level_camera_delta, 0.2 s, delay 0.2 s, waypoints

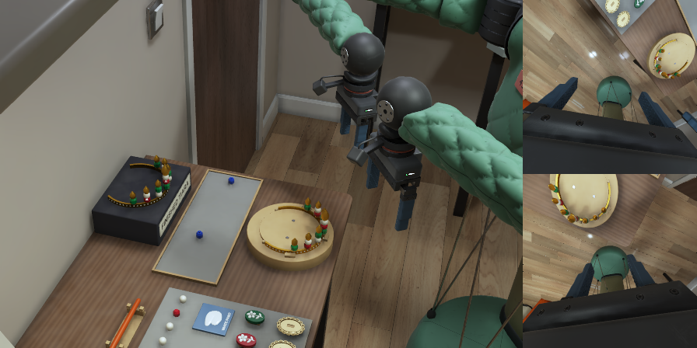R 226 916 1311, -1 100 -1, -33 0 94, 60. L 247 827 984, 0 100 0, -31 0 95, 110. Base. Camera 1948, 2 62 79, 100 -3 0

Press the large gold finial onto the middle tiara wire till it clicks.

R508500516500509499500 L500500500500500500500 B500500500
